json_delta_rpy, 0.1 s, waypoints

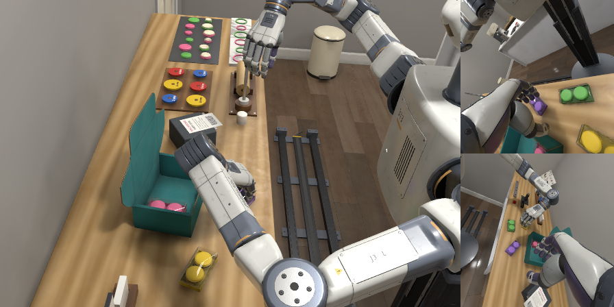R 402 -300 345, 0 0 -100, 43 91 0, 40, tips 15 19 124, 21 75 126, 4 74 125, -13 75 122, -27 77 110. L 474 -4 147, 10 -15 -98, 83 56 0, 62, tips 15 -8 124, 21 -85 125, 4 -85 125, -13 -85 121, -28 -87 109. Camera 510 754 893, -3 -78 -62, -100 -2 7

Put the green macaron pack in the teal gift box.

{"right": {"position": {"x": -0.1, "y": -0.2, "z": -0.4}, "rotation": {"roll": -0.2, "pitch": 0.0, "yaw": 0.3}, "grip": 0.43, "thumb": {"thumb_x": 0.2, "thumb_y": -0.6, "thumb_z": 0.2}, "index": {"index_x": 0.0, "index_y": -0.5, "index_z": -0.9}, "middle": {"middle_x": 0.0, "middle_y": 0.1, "middle_z": 0.0}, "ring": {"ring_x": 0.1, "ring_y": -0.8, "ring_z": -0.4}, "little": {"little_x": 0.0, "little_y": 0.2, "little_z": 0.0}}, "left": {"position": {"x": -42.5, "y": 24.4, "z": -28.1}, "rotation": {"roll": -2.9, "pitch": 1.4, "yaw": -14.3}, "thumb": {"thumb_x": 0.1, "thumb_y": -0.1, "thumb_z": 0.1}, "index": {"index_x": 0.0, "index_y": -0.4, "index_z": 0.0}, "middle": {"middle_x": 0.0, "middle_y": -0.2, "middle_z": 0.0}, "ring": {"ring_x": 0.0, "ring_y": -0.2, "ring_z": 0.0}, "little": {"little_x": 0.2, "little_y": 0.4, "little_z": 0.0}}}
